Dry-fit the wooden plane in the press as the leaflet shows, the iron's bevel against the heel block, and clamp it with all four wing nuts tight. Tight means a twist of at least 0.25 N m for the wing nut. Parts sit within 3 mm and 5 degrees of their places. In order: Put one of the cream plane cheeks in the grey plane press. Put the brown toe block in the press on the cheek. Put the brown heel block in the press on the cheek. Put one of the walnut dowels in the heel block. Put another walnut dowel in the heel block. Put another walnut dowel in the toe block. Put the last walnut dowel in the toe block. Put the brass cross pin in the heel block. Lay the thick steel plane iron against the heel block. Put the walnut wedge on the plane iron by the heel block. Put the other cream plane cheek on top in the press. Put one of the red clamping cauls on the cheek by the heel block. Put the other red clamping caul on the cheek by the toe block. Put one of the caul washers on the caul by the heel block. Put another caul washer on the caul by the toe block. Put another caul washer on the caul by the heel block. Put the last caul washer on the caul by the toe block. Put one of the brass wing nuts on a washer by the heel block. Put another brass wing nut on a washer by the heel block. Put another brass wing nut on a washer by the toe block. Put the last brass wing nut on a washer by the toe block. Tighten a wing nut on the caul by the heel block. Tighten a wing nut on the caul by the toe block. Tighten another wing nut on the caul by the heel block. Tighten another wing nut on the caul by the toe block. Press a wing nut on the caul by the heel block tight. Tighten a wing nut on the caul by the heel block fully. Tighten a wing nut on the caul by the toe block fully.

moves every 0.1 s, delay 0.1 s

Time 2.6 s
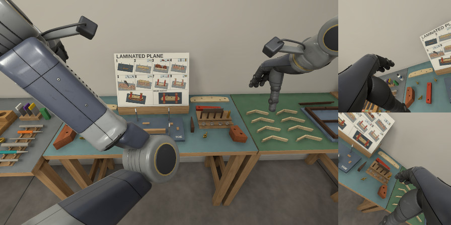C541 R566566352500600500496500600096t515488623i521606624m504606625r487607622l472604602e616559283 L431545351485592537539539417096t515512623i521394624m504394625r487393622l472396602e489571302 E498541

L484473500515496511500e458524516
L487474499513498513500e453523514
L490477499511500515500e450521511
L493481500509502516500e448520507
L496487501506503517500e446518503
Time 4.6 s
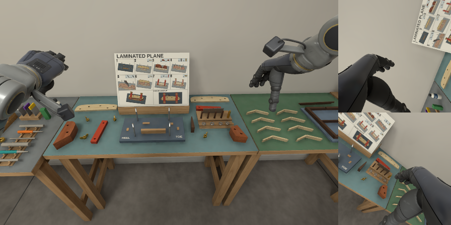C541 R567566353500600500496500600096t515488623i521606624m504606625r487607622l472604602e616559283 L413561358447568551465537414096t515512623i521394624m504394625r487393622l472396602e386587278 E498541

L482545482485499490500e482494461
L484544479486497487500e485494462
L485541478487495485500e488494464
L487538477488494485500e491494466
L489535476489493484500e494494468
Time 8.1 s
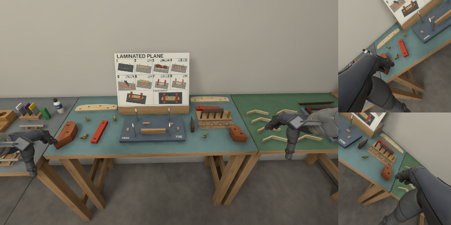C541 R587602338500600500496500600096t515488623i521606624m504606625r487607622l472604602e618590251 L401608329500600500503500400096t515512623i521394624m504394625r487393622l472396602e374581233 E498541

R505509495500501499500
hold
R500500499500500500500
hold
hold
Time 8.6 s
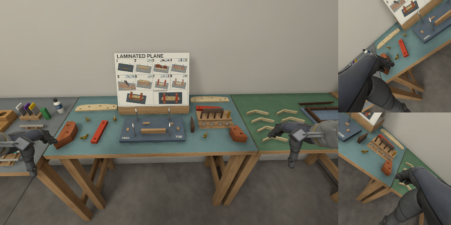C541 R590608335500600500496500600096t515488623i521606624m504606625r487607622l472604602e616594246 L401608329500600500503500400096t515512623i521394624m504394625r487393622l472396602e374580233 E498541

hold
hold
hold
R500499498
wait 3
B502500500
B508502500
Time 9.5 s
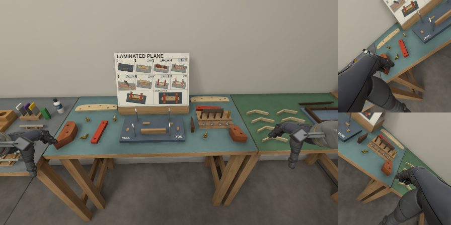C541 R590607335500600500496500600096t515488623i521606624m504606625r487607622l472604602e616594246 L401608329500600500503500400096t515512623i521394624m504394625r487393622l472396602e374581233 E498541

B516504499
B525505499
B533506499
B540508499
B546509499
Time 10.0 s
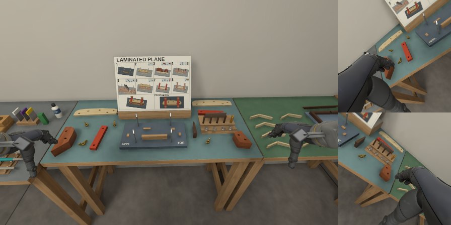C541 R590607336500600500496500600096t515488623i521606624m504606625r487607622l472604602e617594245 L400608329500600500503500400096t515512623i521394624m504394625r487393622l472396602e375581232 E498541

B551510498
B555511498
B557512498
B559512498
B559512498
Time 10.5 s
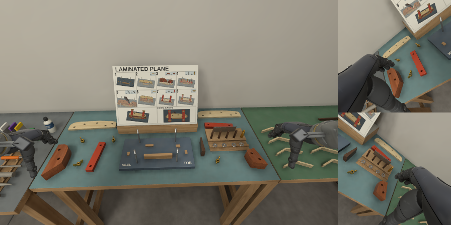C541 R590608335500600500496500600096t515488623i521606624m504606625r487607622l472604602e617594243 L401608329500600500503500400096t515512623i521394624m504394625r487393622l472396602e375581230 E498541

B557511498
B554510498
B550510499
B545509499
B538508499
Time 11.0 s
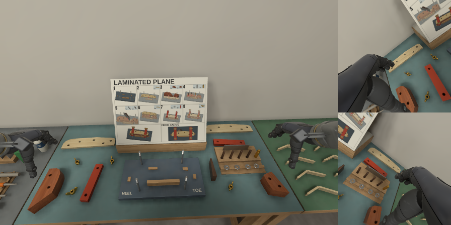C541 R590608335500600500496500600096t515488623i521606624m504606625r487607622l472604602e617594242 L400608328500600500503500400096t515512623i521394624m504394625r487393622l472396602e375580229 E498541

B531507499
B524505499
B516503499
B507501500
hold
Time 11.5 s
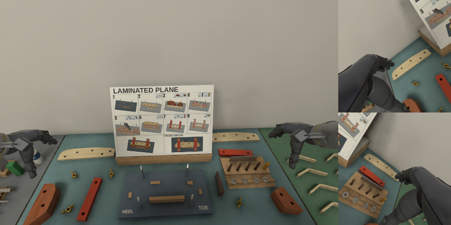C541 R590607334500600500496500600096t515488623i521606624m504606625r487607622l472604602e617594244 L401608328500600500503500400096t515512623i521394624m504394625r487393622l472396602e375580231 E498541

hold
hold
hold
hold
hold
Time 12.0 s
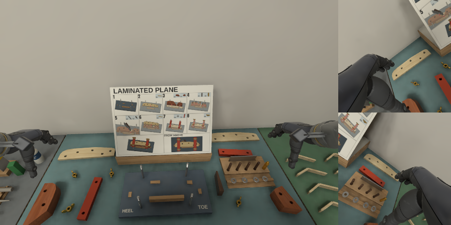C541 R590607335500600500496500600096t515488623i521606624m504606625r487607622l472604602e616594246 L401608329500600500503500400096t515512623i521394624m504394625r487393622l472396602e374581233 E498541

hold
hold
E501505
E504524
R500500500 L500500500 E507548
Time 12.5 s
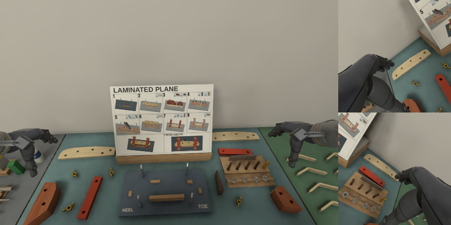C541 R590607335500600500497500600096t515488623i521606624m504606625r487607622l472604602e616594246 L401607329500600500503500400096t515512623i521394624m504394625r487393622l472396602e374580233 E498542

E509562
E509555
hold
hold
hold
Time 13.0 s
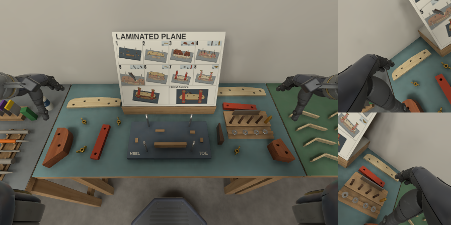C556 R594603336500600500500500600096t515488623i521606624m504606625r487607622l472604602e617590245 L405604337500600500499500400096t515512623i521394624m504394625r487393622l472396602e374576242 E500557

hold
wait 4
Li501500500r500507501l500501501
Li502500500m501500500r500533498l501518507
Lm502500500r501562474l505549500
Li502500500r502556453l507563474
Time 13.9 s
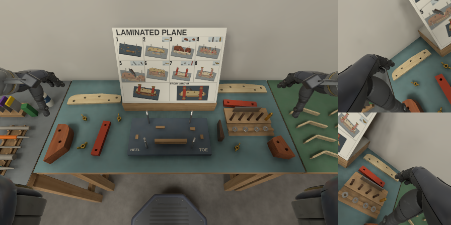C557 R594603336500600500501500600096t515488623i521606624m504606625r487607622l472604602e617590245 L405604337500600500499500400096t515512623i522395624m504394625r487404623l472400604e374576243 E500557

Lr500532450l505545454
Lr501508471l501517459
Lr501501488l500500479
Lr501500495l501500496
L500499500t500493501i500510501m500508500l501500497
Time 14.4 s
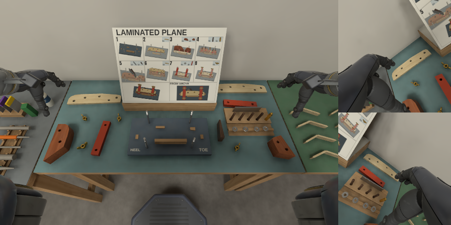C557 R594603336500600500501500600096t515488623i521606624m504606625r487607622l472604602e617590245 L405604337500600500499500400096t515512623i524395624m506394625r490460569l478461562e374576243 E500557

L499497503t500488501i500515501m500512500
L496501509500500501500t500488501i500514500m500512500
L492514518500499502500t500494500i500504500m500510500
L489527527500499503500t500494500i500502500m500505500
L488535532501499503500i500502500m500501500
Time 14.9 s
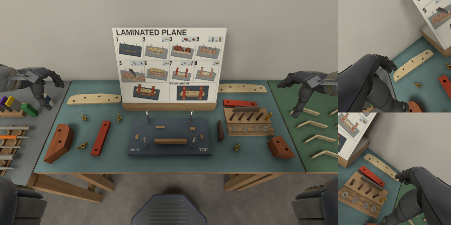C557 R594603336500600500501500600096t515488623i521606624m504606625r487607622l472604602e617590246 L403606342498600500500500400076t515500624i524410625m506407625r490460566l479461560e374577247 E500557

L487538533501499503500t500488501i500507500m500503500r500500498l500500498e505512522
L487539533501499504500t500496500i500501500m500502500r500499500l501500500e506511524
L487539532501499504500t500501500i500499500m500501500r500500501e508512526
L487539532501499503500i500497500r500500501l500500501e509512525
L487539532501499503500e510511527
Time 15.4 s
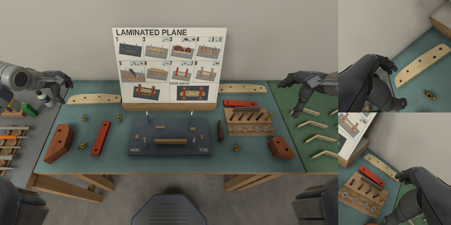C557 R594603336500600500501500600096t515488623i521606624m504606625r487607622l472604602e617590245 L396627361493600500502500400065t515492625i524412625m506411625r490460566l479461559e377583259 E500557

L487540532501499504500e512511528
L488538530501499504500e514510527
L490533525501499503500e513508524
L492527517e511507518
L496522508e509508510
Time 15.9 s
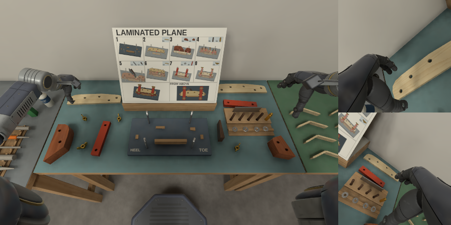C557 R594603336500600500501500600096t515488623i521606624m504606625r487607622l472604602e617590245 L389648377487599499503500400070t515496624i524411625m506410625r490460566l479461560e384588274 E500557

L499514503502499501500e506506504
L500506500
hold
L500499499500500500500
hold
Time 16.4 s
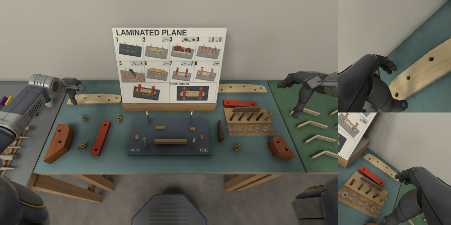C557 R594603336500600500501500600096t515488623i521606624m504606625r487607622l472604602e617590245 L388655380486599500504501400070t515496624i524411625m506410625r490460566l479461560e386591277 E500557

hold
L499505499
L499510499
L500513499
L499512499
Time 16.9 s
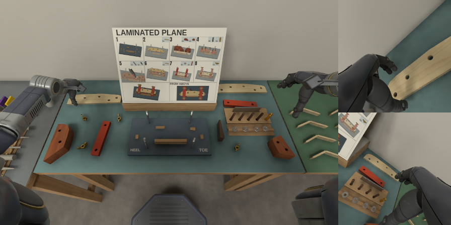C557 R594603336500600500501500600096t515488623i521606624m504606625r487607622l472604602e617590245 L387657380486599500504501400070t515496624i524411625m506410625r490460566l479461560e387592277 E500557

L500507499
hold
L500501499
hold
Li500499500
Rr500499500
Ri501500500m501500500r500480501l501492504
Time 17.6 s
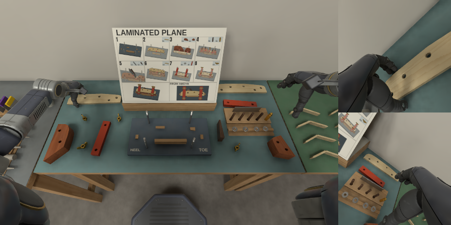C557 R594604336500600500501500600096t515488623i521606624m504606625r487607622l472604602e617590245 L387660380486599501504501400070t515496624i524411625m506410625r490460566l479461560e388593278 E500557

Ri502500500m502500500r501448487l503463506
Rr502437457l507439486
Ri502500500r502456447l507445457
Rr502484459l505472452 Li501498500
Rr501498486l501496471
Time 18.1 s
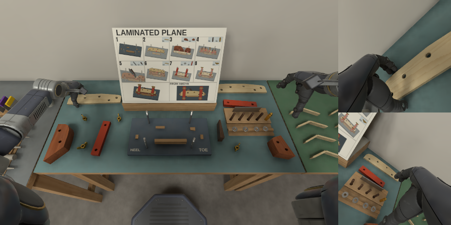C557 R594603336500600500501500600096t515488623i523605624m506606625r489541584l478543590e617590245 L387660380486599501504501400070t515496624i523411625m506410625r490460566l479461560e388593278 E500557

Rr500500498l499501491 Lt500499500
Rt500504501i500493501m500496500r500501497l500500497 Lt500496500i500504500m500504500
R500496499500498500500t500512501i500485501m500488500 Lt500495500i500505500m500505500
R501493498500496501500t500511501i500486501m500488500 L500502499t500495500
R502498496500491502500t500513500i500489500m500488500r500500499 Lt500495500i500505500m500505500
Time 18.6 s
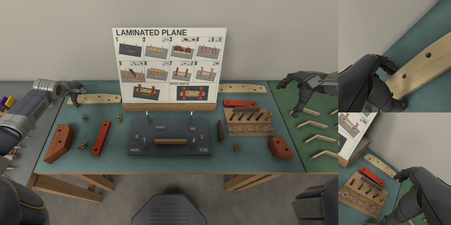C557 R594603336500600500499500600092t515492624i524598626m506602625r490540567l479539560e617590245 L387660380486599501504501400066t515494624i524412625m506413625r490460566l479461560e388593278 E500557

R504505494500487502500t500511500i500496500m500489500 Lt500495500i500506500m501505500
R505510493500485503500t500506500i500496500m500495500 Lm501505500
R505511493499483503500t500504500i500497500m500495500 Lt500495500i500506500m500505500
R505511494499483503500t500505500i500498500m500499500 Lt501495500i500505500m500505500
R504512494499483503500t500513500i500495500m500495500r500500498l500501498 Lt501500500i500505500m499500500
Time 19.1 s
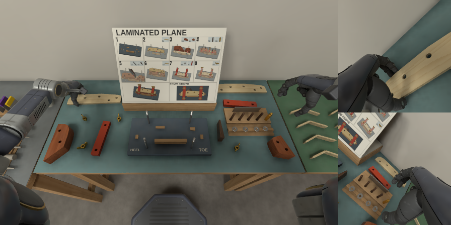C557 R597606333496600499475500597065t515507624i524586626m506588625r490540566l479539559e615592242 L387660381486599501504502400057t514490624i524416625m507420625r490460566l479461560e388593278 E500557

R504513493499482503500t500504500i500499500m500498500r500499500l500501500 Li500505500m500499500
R505512493499482503500t500497500m501499500l500500501e501499502 Li500505500
R505512494498483503500i500502500r500500501e503497504 Li500505500
R505513494498483503500e502498507
R505513494498483503500e502498509 Li500505500
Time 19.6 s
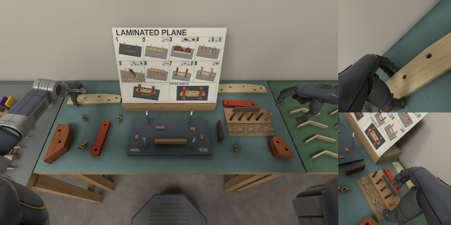C557 R599613330491599494445500583059t515510624i524584626m506585625r490540566l478539559e615593243 L387660381486599501504502400056t515491624i524419625m506419626r490460566l479461560e388593278 E500557

R504513494498483502500 Lt500498500i500501500m500501499
R504513494498483502500 Lt501486499i499506499m500507498r500500499l500500499
R504513494497483502500 L500501498t502474496i499512498m500512497r500500497l501500497
R504513494497483502500 L500492498t503467493i499517497m500515496
R504513494497483501500 L500482498i499516498r500500497
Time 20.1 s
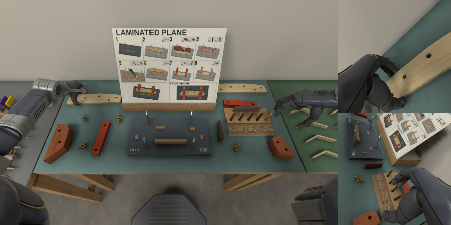C557 R602620327489598486421500561061t515509624i524585626m507585625r490540566l478539560e616592249 L387660380486599501504501400053t515488624i523420625m506421625r490460565l479461559e388593278 E500557

R505513493497483501500 L499479494t502468493i499518498m499517496r500500497l501500497
R505513493497483501500e503492515 L500481488500501500500e491493489
R504513493497483501500e503491516 L502480475t502468493r500500497e488495478
R504514493497482501500e504489516 L505479463i498517497r500500497l500500498e488499466
R504514493497482501500e505485516 L510478456e490501460
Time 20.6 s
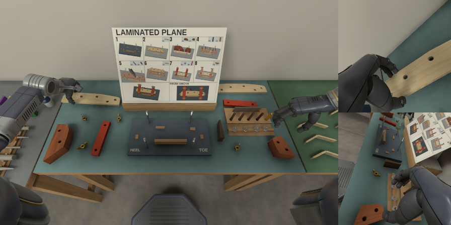C557 R604628323493597478405500532061t515509624i524585626m507585625r490540566l478539560e617589256 L388650374485599501503501400051t515488624i524421626m506422625r491460561l479461555e384590271 E500557

R504514493497483500500e504484517 L516477454e493501460
R504514494497483500500e503485518 L523477455r499499498l500499498e497501464
R504515494497483500500e502486519 L529478458499501499500e499501470
R504515494497483500500e500488519 L534480463e501502478
R504515494497483499500e498493518 L539481468e502503486
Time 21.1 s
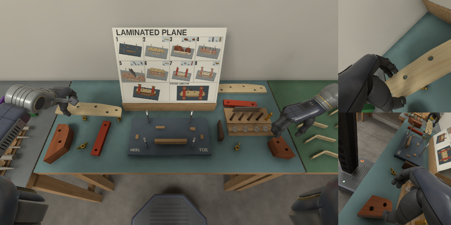C557 R607636320500596471400500498061t515509624i524585626m507585625r490540566l478539560e619581265 L398638351485599501503502400051t515488624i523421626m506422625r490460557l479460552e381591250 E500557

R504514494497485499500 L544483472499501499500m500515497r500498499l500499499e503504496
R503513495498488499500 L547484476e503506505
R501514497499492500500 L549486480e504508516
R500515498499496500500 L551488483e506509526
R500509498 L553490486500501500500e509510535
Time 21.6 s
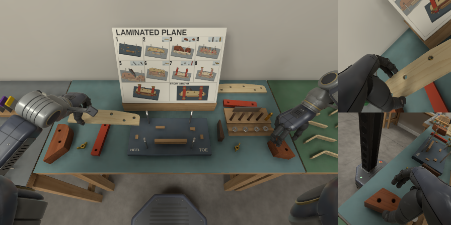C557 R609644317509594468404500473061t515509624i524585626m507585625r490540566l478539560e617580273 L422629337486599501502501400051t515488624i523421626m506422625r490458556l478459551e382595248 E500557

R500502499 L553493489e513512542
L553495491e519513548
L553497492e526513551
L554501494e532512551
L553504495e537512547
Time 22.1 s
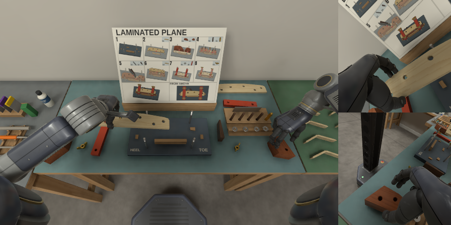C557 R609647317509594467404500472061t515509624i524585626m507585625r490540566l478539560e617581273 L451626331486599501501501400051t515488624i523421626m506422625r490458556l478459551e391601271 E500557

L551510496499501500500e539511539
L547516497e537510529
L536521498500501499500
L524525498
L512527499
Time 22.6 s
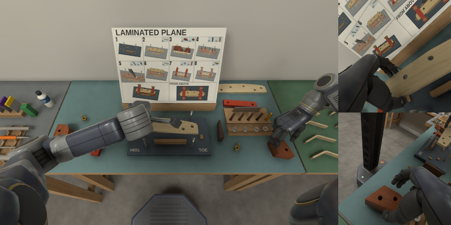C557 R609647317509594467404500472061t515509624i524585626m507585625r490540566l478539560e616581273 L477633330485599500500500400051t515488624i523421626m506422625r490458556l478459551e410607289 E500557

L503524499
L500514499
L499504499
R499500499
hold
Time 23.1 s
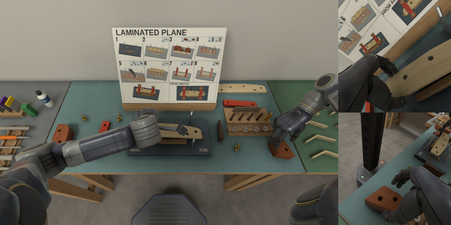C557 R609647317509594467404500472061t515509624i524585626m507585625r490540566l478539560e617581273 L480643330486599501500501400051t515488624i523421626m506422625r490458556l478459551e412610287 E500557

hold
hold
R498498499
L498499499
hold
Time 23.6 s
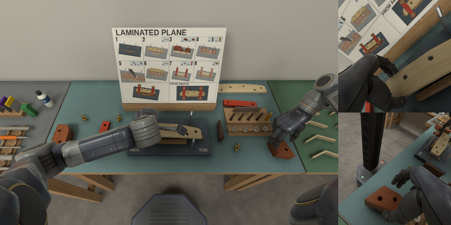C557 R609647317509594467404500472061t515509624i524585626m507585625r490540566l478539560e616581273 L480643330486599501500501400051t515488624i523421626m506422625r490458556l478459551e412610287 E500557

hold
hold
R500507500 L498501501
R501514501 L497503502
R500517501 L498506501
R499517500 L498508500e498499500
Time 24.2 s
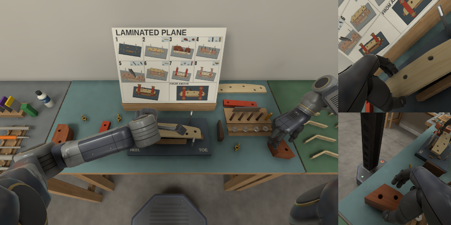C557 R609650318509594467404500472061t515509624i524585626m507585625r490540566l478539560e615582275 L480644330486599501499501400051t515488624i523421626m506422625r490458556l478459551e411610286 E500557

R499510499 L498507498
L498506497
L498508498500500499500
L499509499
L500508499500500500500
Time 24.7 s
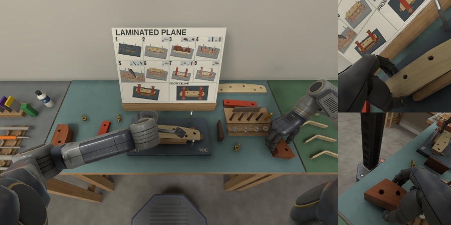C557 R609655318509594467404500472061t515509624i524585626m507585625r490540566l478539560e614584276 L479648330486599501499501400051t515488624i524421626m507422625r490458556l478459551e410610285 E500557

L501508499
L501510499
L500513499
L499511498
L499506498
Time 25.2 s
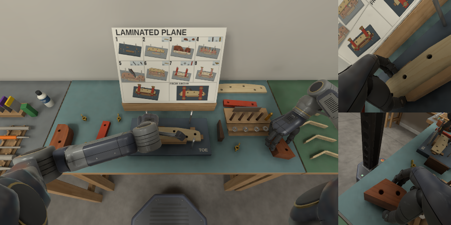C557 R609655318509594467404500472061t515509624i524585626m507585625r490540566l478539560e614584276 L480654330486599501499501400051t514488624i523421625m506422625r490458556l478459551e411611284 E500557

hold
L500504499
hold
hold
L499502498
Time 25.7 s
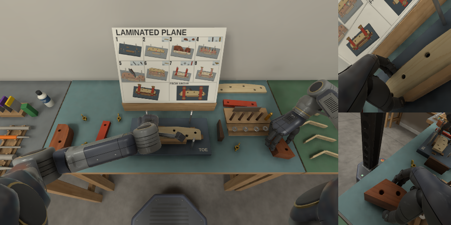C557 R609655318509594467404500472061t515509624i524585626m507585625r490540566l478539560e614584276 L480654331486599502499502400051t514488624i523421625m506422625r490458556l478459551e410611284 E500557

L499500498
L499500497
hold
hold
L499502497
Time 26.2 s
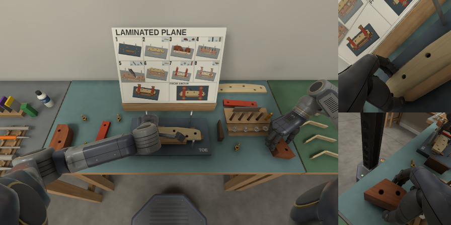C557 R609655318509594467404500472061t515509624i524585626m507585625r490540566l478539560e614584276 L480654330486599502499502400051t514488624i523421625m506422625r490458556l478459551e410611283 E500557

L499503497
L499504498
hold
hold
L498501499
L498500499500501500500
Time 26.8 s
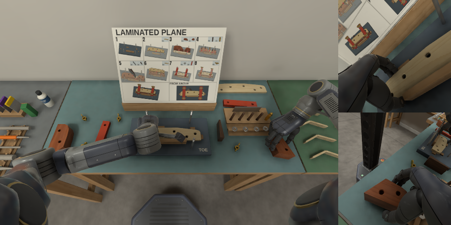C557 R609655318509594467404500472061t515509624i524585626m507585625r490540566l478539560e614584276 L480655330486599501499501400051t515488624i523421625m506422625r490458556l478459551e410611283 E500557

L497500499
L497501499
hold
L498502499
hold
hold
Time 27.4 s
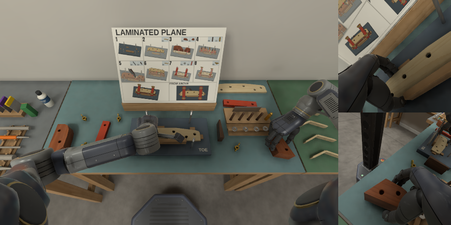C557 R609655318509594467404500472061t515509624i524585626m507585625r490540566l478539560e614584276 L479655330486599502498501400051t515488624i523421625m506422625r490458556l478459551e409611283 E500557

R499500500t500505500i500496500m500495500 Lt501483498i500508499m500508498
L498501499t499500500i500501500m500501500
R499500499t500505500i500496500m500495500 Lt500501500i500498500m500499500
Rt500504500i500500499m500495500 L499501499t500502500i500497500m500497500
Rt500504500i500501500m500495500 L499500499t500503500i500496500m500496500
